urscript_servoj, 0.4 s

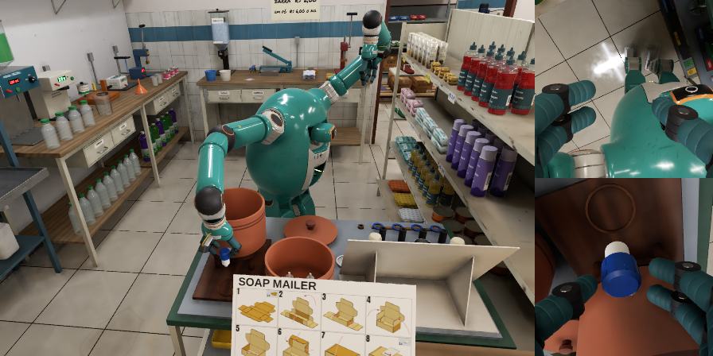R joints 56 105 -81 46 129 -97 116, 210 -724 982, -18 28 -94, -96 -27 10, 39, tips 0 -29 146, 12 27 147, -12 26 147. L joints 132 71 -59 108 -39 115 -6, 254 167 1311, 0 0 -100, 0 -100 0, 43, tips 0 31 145, 12 -30 146, -12 -30 146. Torso joints 479. Base. Camera 834 -1298 1666, -54 70 -47, 80 60 -4
servoj([0.9744, 1.8298, -1.4149, 0.7974, 2.2513, -1.6933, 2.0264]) # right
rq_move(176) # right
set_thumb([0.000, -0.029, 0.146]) # right
set_index([0.012, 0.027, 0.147]) # right
set_middle([-0.012, 0.026, 0.147]) # right
servoj([2.3062, 1.2438, -1.0342, 1.8843, -0.6788, 2.0097, -0.1097]) # left
rq_move(168) # left
set_thumb([0.000, 0.031, 0.145]) # left
set_index([0.012, -0.030, 0.146]) # left
set_middle([-0.012, -0.030, 0.146]) # left
set_torso([0.479])
set_base([0.000, 0.000, 0.0000])

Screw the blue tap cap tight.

servoj([0.8978, 1.8434, -1.3791, 0.8443, 2.2869, -1.6455, 1.3212]) # right
rq_move(177) # right
set_thumb([0.000, -0.029, 0.145]) # right
set_index([0.012, 0.027, 0.146]) # right
set_middle([-0.012, 0.027, 0.147]) # right
rq_move(167) # left
set_thumb([0.000, 0.031, 0.146]) # left
set_index([0.012, -0.030, 0.147]) # left
set_middle([-0.012, -0.030, 0.147]) # left
set_base([0.000, 0.000, 0.0003])
